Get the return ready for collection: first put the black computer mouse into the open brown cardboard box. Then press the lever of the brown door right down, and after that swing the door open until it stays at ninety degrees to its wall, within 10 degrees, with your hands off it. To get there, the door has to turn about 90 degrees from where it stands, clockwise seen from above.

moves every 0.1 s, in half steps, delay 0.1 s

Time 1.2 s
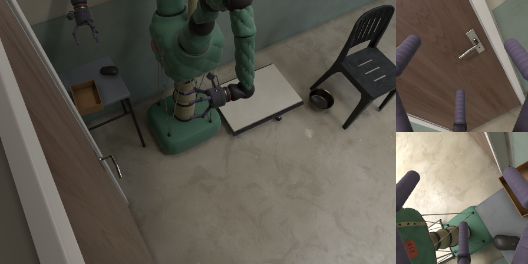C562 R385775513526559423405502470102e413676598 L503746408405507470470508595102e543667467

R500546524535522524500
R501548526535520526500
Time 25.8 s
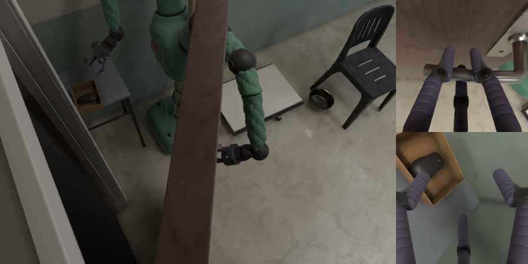C562 R374816505437565457446424464084e411697567 L528801373422562509478459589023e552709433

L501496504500500500540
L501496504500500500540
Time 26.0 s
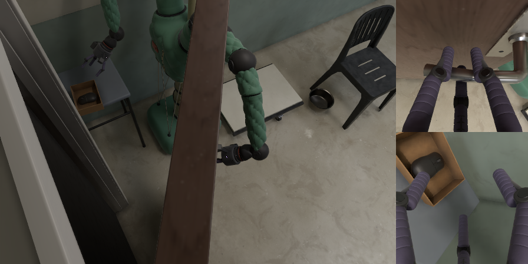C562 R374816505437565457446424464084e411697567 L528801373422562509478459589031e552709433

L501496504500500500533
hold
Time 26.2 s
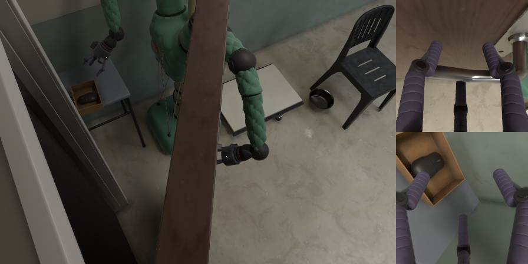C562 R374816505437565457446424464084e411697567 L528801374422562509478459589063e553708433

hold
hold
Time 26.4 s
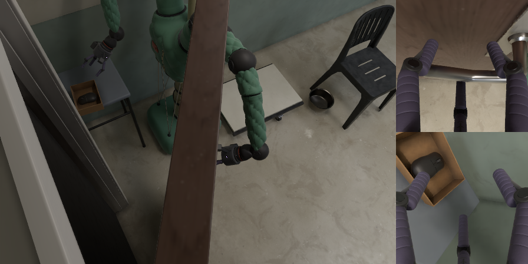C562 R374816505437565457446424464084e411697567 L528801374422562509478459589071e553708433

hold
L516484499494502501500
L541462493
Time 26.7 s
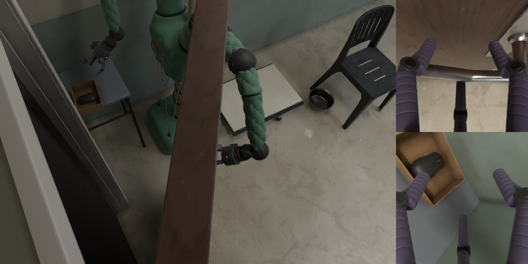C562 R374816505437565457446424464084e411697567 L528801374422562509478459589071e553708433

L563446501491496497500
L575442521488486492500
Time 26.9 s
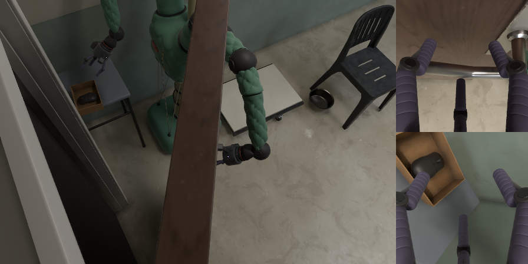C562 R374816505437565457446424464084e411697567 L530799373422562508479461589071e553708433

L567454555487474486500
L551474593488468480500
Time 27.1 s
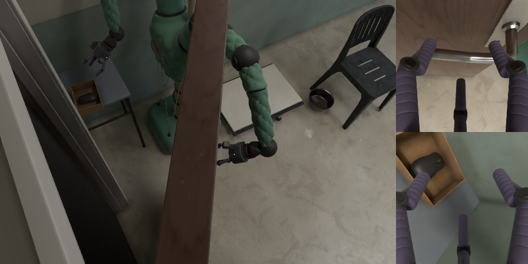C562 R374816505437565458447424464084e411697567 L536795373422563504476464590071e556704436

L535492618489466473500
L525502630490468469500
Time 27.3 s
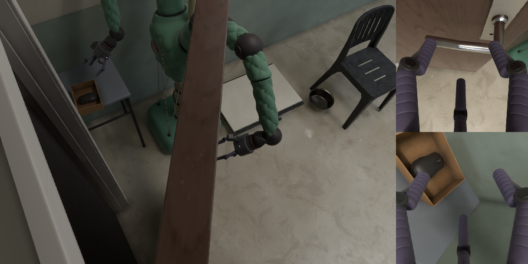C562 R375816505436564458447424464084e411697567 L541792380426567495465469588071e556693442

L523504630491472463500
L521504630493476461500
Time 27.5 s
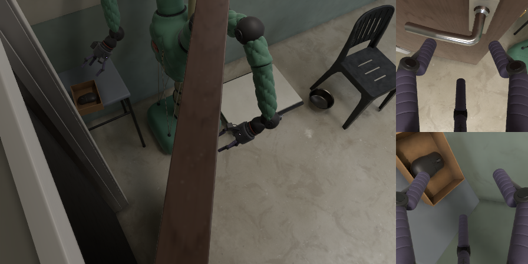C562 R374816506436564458446424464084e411697567 L543792390433573485454475585071e555683450

L515504629494482456500
L505502629496488454500
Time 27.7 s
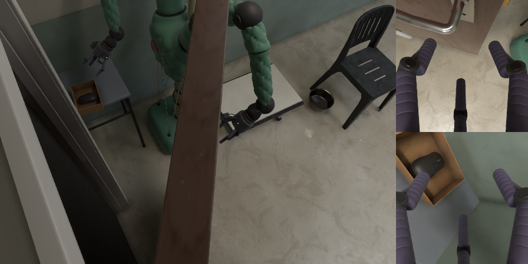C562 R374816505436565458446424464084e411697567 L545793401443579478445483582071e552674458

L488498626498496454500
L468494619498506454500
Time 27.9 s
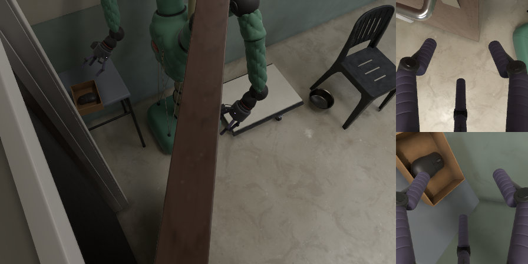C562 R374816505436564458446424464084e411697566 L546793412455585474439492579071e548667466

L449492604498516456500
L436490586497526460500
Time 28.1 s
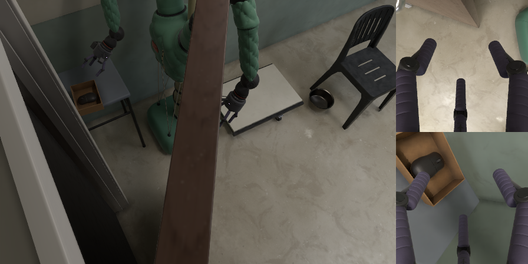C562 R374816505436564458446424464084e411697566 L543793422467591474439500579071e542661473

L428488566494532467500
L425488548493536471500
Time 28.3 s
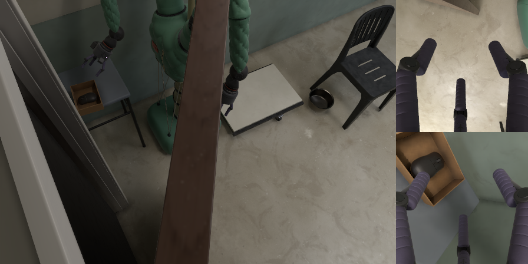C562 R374816506436565458446424464084e411697566 L538793430477594475445509583071e537657480

L425488536491538473500
L425486525490540475500
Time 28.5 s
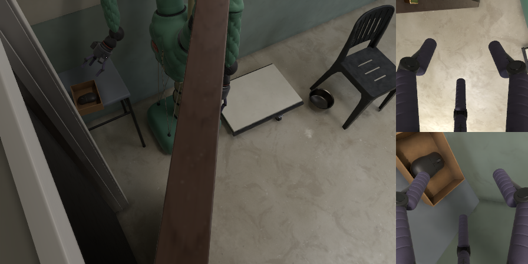C562 R374816505436565458446424464084e411697566 L531792434483595475454515588071e534654485

L427486515486540478500
L433486510486538480500
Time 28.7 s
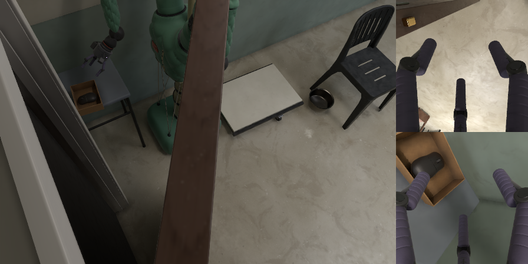C562 R374816505436565458446424464084e411697566 L525791437488596474466521592071e534652487

L436486505487536482500
L436482503487538482500
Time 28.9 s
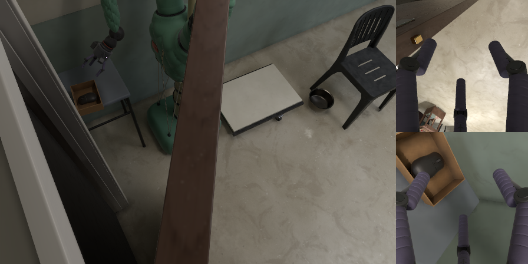C562 R374816505436565458446424464084e411697566 L519790437491595471479526594071e534652488

L433480500486540480500
L432478494486540478500e498510498
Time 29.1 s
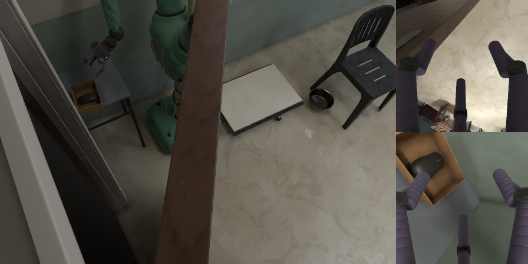C562 R374816505436565458446424464084e411697566 L513789437494595469490531595071e534652488

L434474483486538478500e497510494
L436472473484536476500e495512493
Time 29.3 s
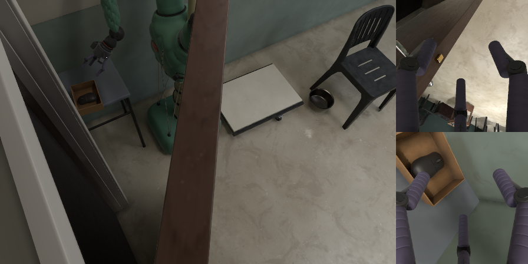C562 R374816505436565458446424464084e411697566 L508788437496594465504535594071e534652488

L440466458479534475500e490516488
R500496502 L447462442477528472500e482520481
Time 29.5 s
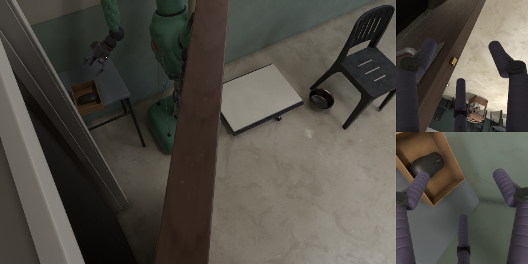C562 R374816506437565458446424464084e411697566 L502786434499592462517538591071e533653487

L457458430474520468500
L472456420473512464500
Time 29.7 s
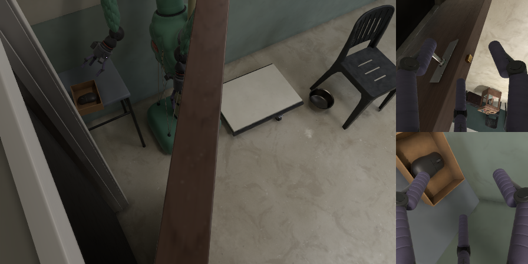C562 R374816505437565457446424464084e411697566 L497783430502590456528542586071e532654486

L484454411475506462500
L496456409477500459500
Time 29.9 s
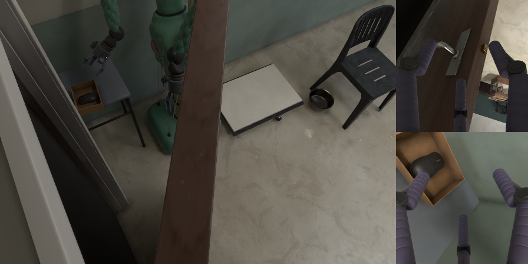C562 R374816506436564457447424464084e411697566 L494780423510585449537545582071e530656483

L506456408479494459500
L511458411481490459500
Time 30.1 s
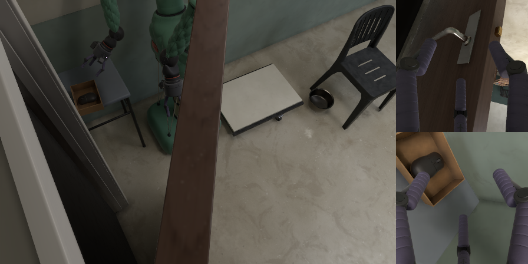C562 R374816505437565457446424464084e411697566 L494776415519580443543545578071e526657478

L515458412482484458500
L515460414484482458500
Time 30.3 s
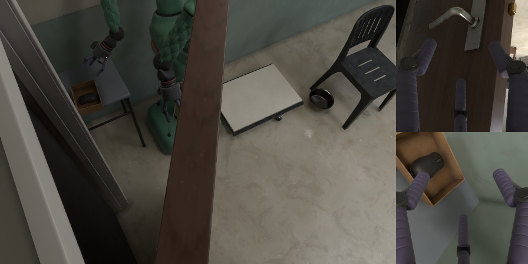C562 R374816505437565457446424464084e411697566 L495773407530574440546544577071e522659473

L514464429487482464500
L508476456
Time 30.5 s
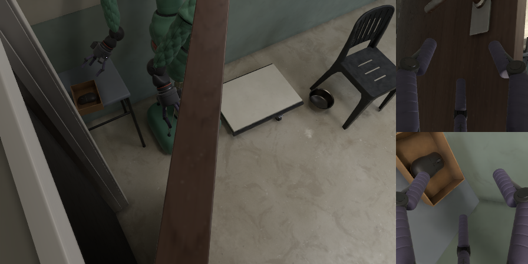C562 R374816505437565457446424464084e411697566 L496770399542567439547541578071e517661468

hold
hold
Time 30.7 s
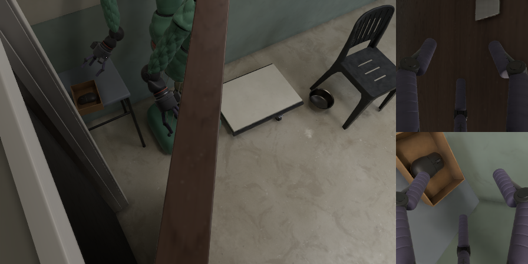C562 R374816505437565458446424464084e411697566 L497767394550562439548539579071e514664464

L503496504498500498500
hold
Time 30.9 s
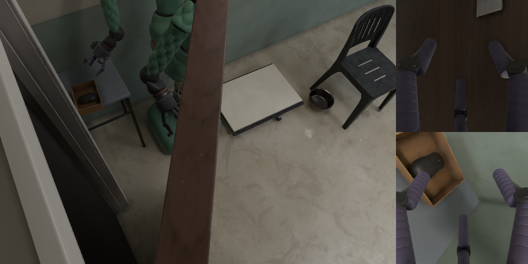C562 R374816505437565457447424464084e411697566 L497767393551561439547539579071e513664464

hold
L514496500498500500500
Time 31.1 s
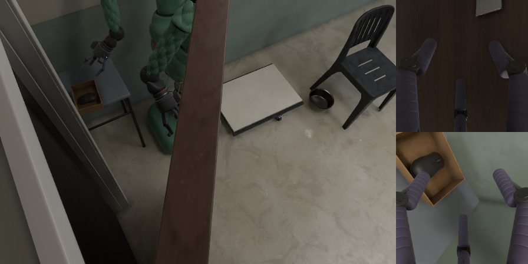C562 R374816506436564457447424464084e411697566 L497767393551560439548539579071e513664463

L530496497
L542496499498500502500
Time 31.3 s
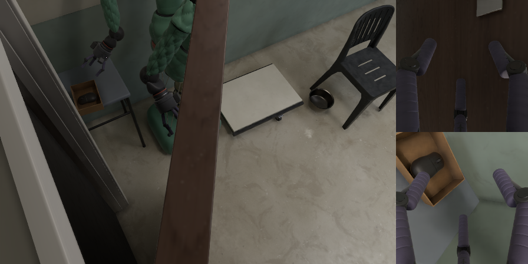C562 R374816505437565458446424464084e411697566 L497767393551560439548539579071e513664463

L547496500
L551496501
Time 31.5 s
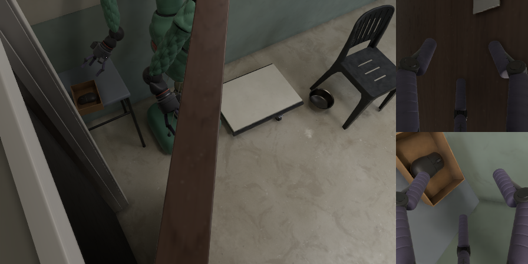C562 R374816505437565457446424464084e411697566 L501767392551560438548540578071e515664464

L563496501
L579496500500500500500
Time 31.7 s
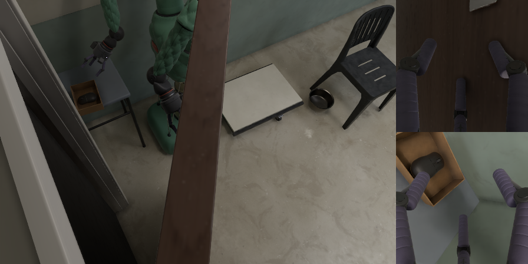C562 R374816505437565457446424464084e411697566 L504767392551560438548540578071e517663465

L593494498
L605494496500502498500
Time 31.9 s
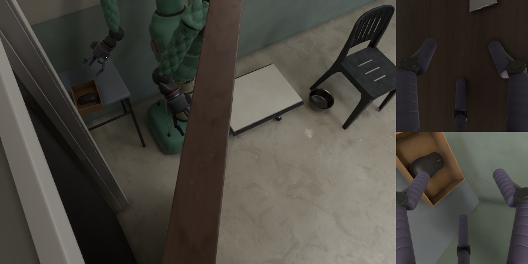C562 R374816505437565457446424464084e411697566 L510767392551560438548540578071e520662467

L614494492498502498500
L620494487498502498500
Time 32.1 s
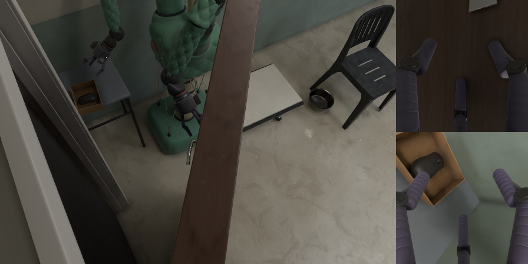C562 R374816505437565457447424464084e411697566 L519767391550560438548540578071e524661469

L623494484498502498500
L622494480
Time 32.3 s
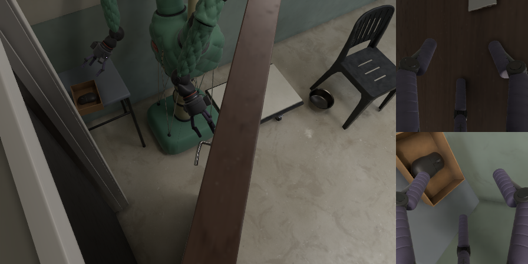C562 R374816505437565457447424464084e411697566 L529767390550559437550540577071e528660472

L622494478498502498500
L619492473496502499500
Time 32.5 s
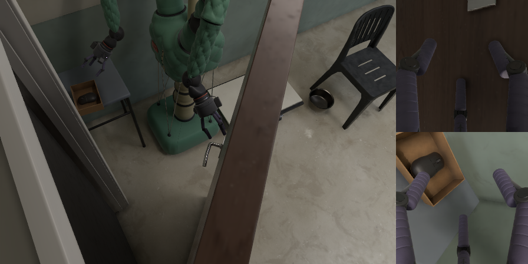C562 R374816505437564457447424464084e411697566 L539767388550559436551540576071e530659473

L618492469495502497500
L618494465495502497500
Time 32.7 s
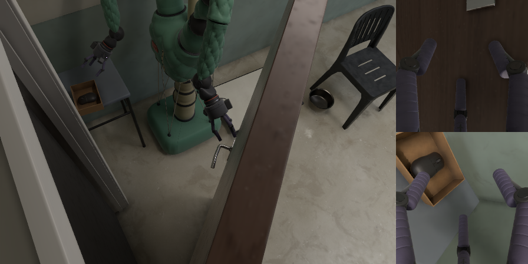C562 R374816505437565457447424464084e411697566 L549766386549558435551541575071e532659474

L619494463495502497500
L619494459495502497500
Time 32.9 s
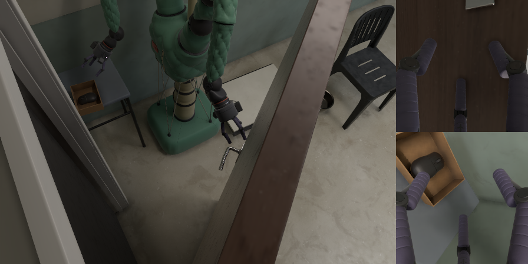C562 R374816505437565457446424464084e411697566 L559766383549557434552541575071e534660474

L618492455495502497500
L615492451493502497500
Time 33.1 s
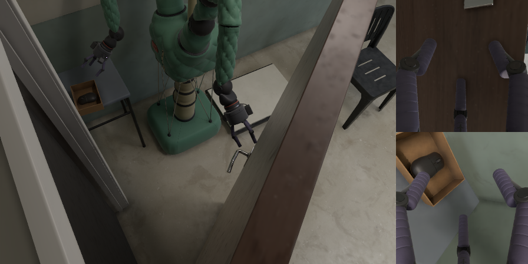C562 R374816505437565457446424464084e411697566 L569766379549556433553542574071e536661472

L613492448493502497500
L612494446493502497500
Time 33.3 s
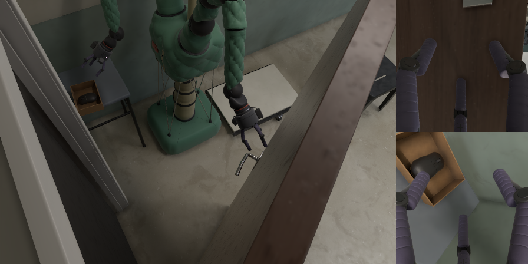C562 R374816505437565457446424464084e411697566 L579766375549554432554542573071e538663469

L610494442493502495500
L609492438493502495500
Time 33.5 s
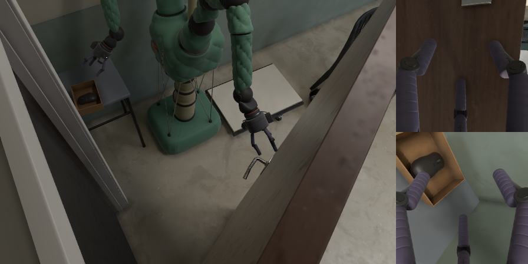C562 R374816505437565457446424464084e411697566 L588766370549553431555543571071e541666466

L606492434491502495500
L604492431491502495500
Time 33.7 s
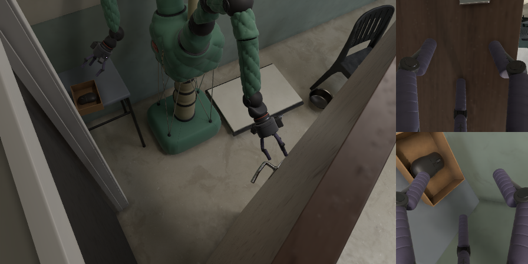C562 R374816505437565457446424464084e411697566 L598766365549551429556543570071e545670463

L601492429491504495500
L593492429491504495500
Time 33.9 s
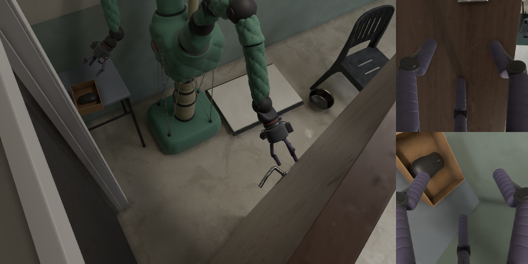C562 R374816505437565457446424464084e411697566 L607765359549549428557544569071e548674459

L587492430491504495500
L579494431491502495500
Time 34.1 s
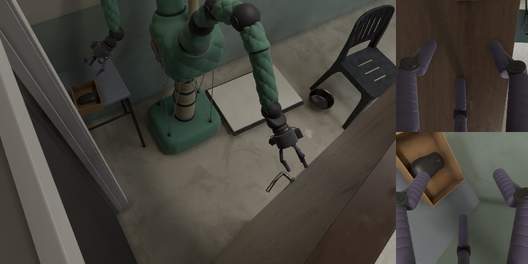C562 R374816505437565457446424464084e411697567 L615765353549546426559544567071e552679455

L574494434491502495500
L568492435491502495500
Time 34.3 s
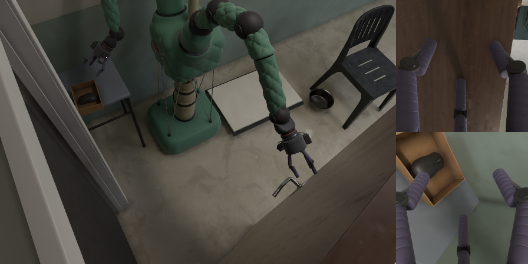C562 R374816505437565457447424464084e411697567 L623765347549544425560545566071e556685452

L562492438491502495500
L555492442493502495500
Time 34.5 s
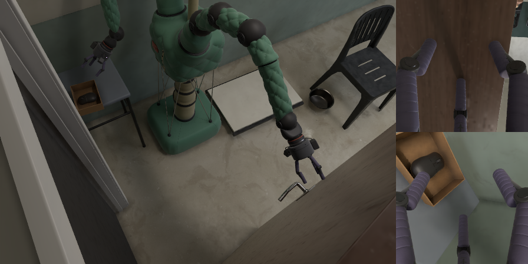C562 R374816505437565457446424464084e411697567 L629765341549542424561546565071e559690449

L549494447493502495500
L542494450493502497500
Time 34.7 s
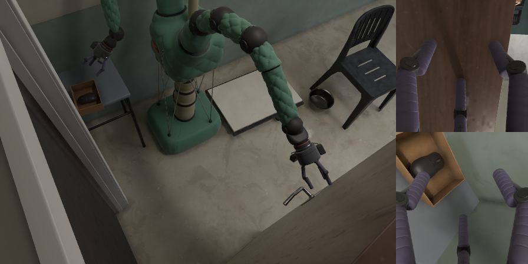C562 R374816505437565457446424464084e411697567 L634764336550540423562546564071e562696446

L539494455493502497500
L533494458493502497500
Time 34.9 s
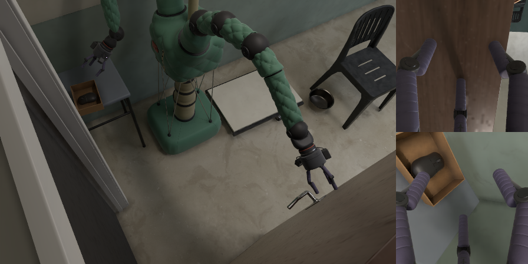C562 R374816505437565457446424464084e411697567 L638764332550538422563546563071e564701444

L530494462493502497500
L525494467
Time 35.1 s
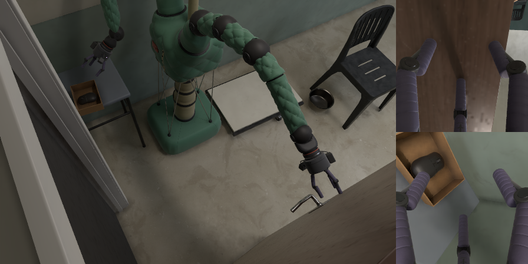C562 R374816505437565457446424464084e411697567 L642764328550537421564547562071e566706442

L521494472496500499500
L517494479
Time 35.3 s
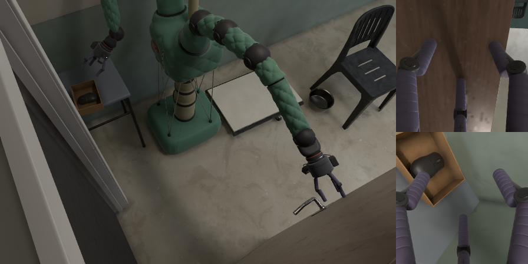C562 R374816505437565457446424464084e411697567 L644764325549535420564547561071e567710441

L514496485498500498500
hold
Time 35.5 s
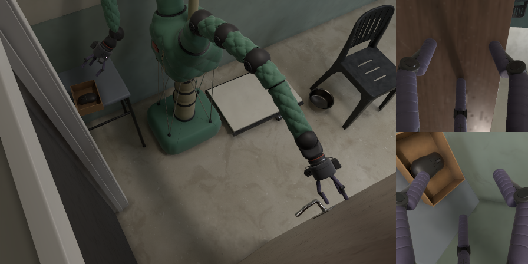C562 R374816505437565457446424464084e411697567 L645764322550535420564547560071e568714439

hold
hold
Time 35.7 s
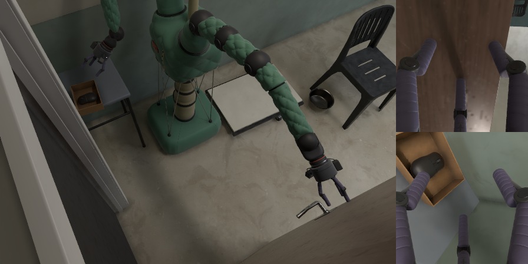C562 R374816505437565457446424464084e411697567 L646764321550534420564547560071e569716439

L501496504
hold
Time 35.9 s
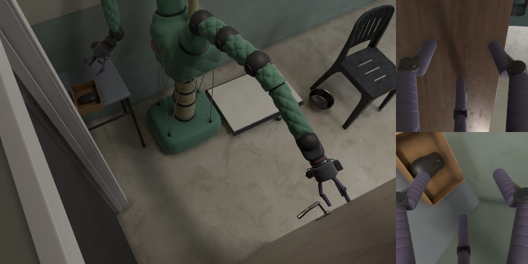C562 R374816505437565457446424464084e411697567 L647764321550534420564547560071e569716439

hold
hold
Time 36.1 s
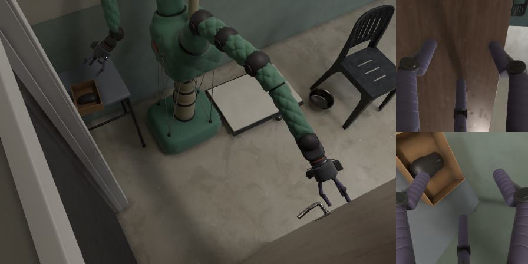C562 R374816505437565457446424464084e411697567 L647764321550534420565547560071e569717439

hold
hold
L484504523503502504531
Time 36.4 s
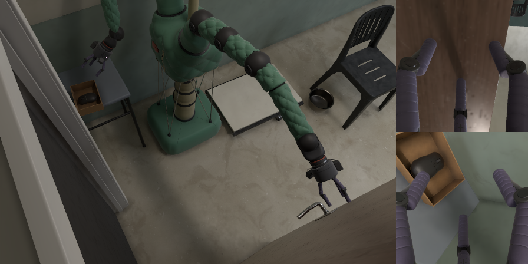C562 R374816505437565457446424464084e411697567 L647764321550534420565547560071e569717439

L469512542507502505500
L456516563511502506500
